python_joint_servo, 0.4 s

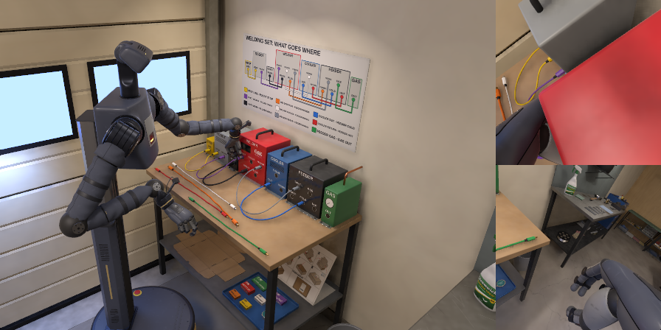R joints -33 30 -28 143 -30 -78 75, 289 -201 985, 16 10 -98, 86 -50 9, 23, tips 15 28 124, 24 66 126, 6 66 125, -10 41 66, -22 39 60. L joints 18 45 2 65 28 -91 113, 470 605 942, 35 -25 -90, 57 -70 42, 24, tips 15 -27 125, 23 -66 126, 7 -66 126, -10 -41 64, -21 -39 58. Torso joints 884. Base. Camera 505 -1532 1938, 1 90 -44, 100 0 3
right.servo_j([-0.577, 0.527, -0.491, 2.497, -0.529, -1.356, 1.309])
right.gripper.move(0.023)
right.move_thumb(0.015, 0.028, 0.124)
right.move_index(0.024, 0.066, 0.126)
right.move_middle(0.006, 0.066, 0.125)
right.move_ring(-0.010, 0.041, 0.066)
right.move_little(-0.022, 0.039, 0.060)
left.servo_j([0.315, 0.783, 0.039, 1.139, 0.485, -1.583, 1.981])
left.gripper.move(0.024)
left.move_thumb(0.015, -0.027, 0.125)
left.move_index(0.023, -0.066, 0.126)
left.move_middle(0.007, -0.066, 0.126)
left.move_ring(-0.010, -0.041, 0.064)
left.move_little(-0.021, -0.039, 0.058)
torso.move(0.884)
base.move(0.000, 0.000, 0.000)

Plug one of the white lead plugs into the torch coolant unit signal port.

right.servo_j([-0.579, 0.528, -0.491, 2.495, -0.531, -1.352, 1.311])
right.move_index(0.024, 0.065, 0.126)
right.move_middle(0.007, 0.066, 0.125)
right.move_ring(-0.010, 0.041, 0.065)
right.move_little(-0.021, 0.039, 0.060)
left.servo_j([0.174, 0.831, 0.114, 1.327, 0.548, -1.662, 2.034])
left.gripper.move(0.023)
left.move_thumb(0.015, -0.028, 0.125)
left.move_index(0.023, -0.065, 0.126)
left.move_ring(-0.010, -0.040, 0.066)
left.move_little(-0.021, -0.039, 0.060)
torso.move(0.885)
base.move(0.000, 0.000, -0.001)
